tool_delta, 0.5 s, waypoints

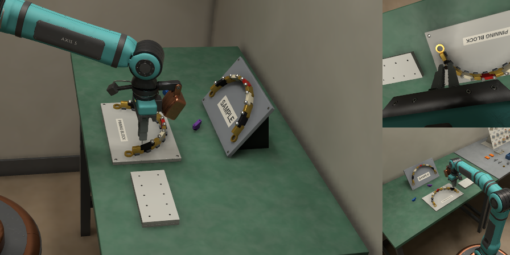R -47 955 1449, 0 100 0, -23 0 97, 10. Camera 1027, 5 54 84, 100 -9 0

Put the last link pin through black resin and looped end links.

R500498504500500500490
